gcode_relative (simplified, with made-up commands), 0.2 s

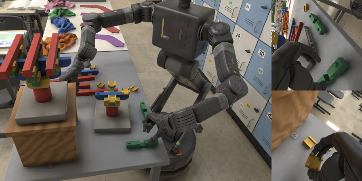R 632 -199 872, 9 15 -98, 87 -49 0, 29, tips 15 24 124, 24 68 125, 6 68 125, -10 40 62, -21 39 56. L 572 240 866, 39 -32 -87, 63 78 0, 43, tips 15 -18 124, 24 -76 125, 6 -76 125, -10 -40 66, -21 -39 60. Base. Camera 1124 593 1571, -63 -50 -60, -65 76 5

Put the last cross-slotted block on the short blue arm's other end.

T1 G91 G1 X-20.6 Y22.5 Z29.3 A0.2 B-0.2 C-3.0 S14.7
T1 M100 (middle) 0.2 -1.1 -0.3
T1 M100 (ring) 0.1 -0.1 -1.6
T2 G91 G1 X0.0 Y0.0 Z0.0 A0.0 B0.0 C0.0 S42.9
